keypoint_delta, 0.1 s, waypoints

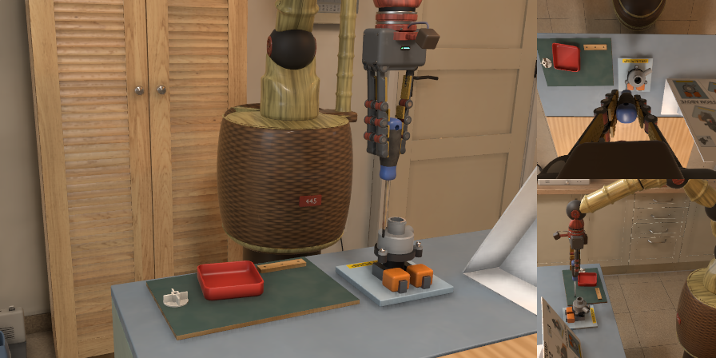R 200 182 941, 1 100 -1, 90 0 44, 30. Base. Camera 445, 0 26 97, 100 -2 0

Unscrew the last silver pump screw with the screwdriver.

R500516500509500504491500496 B501499500
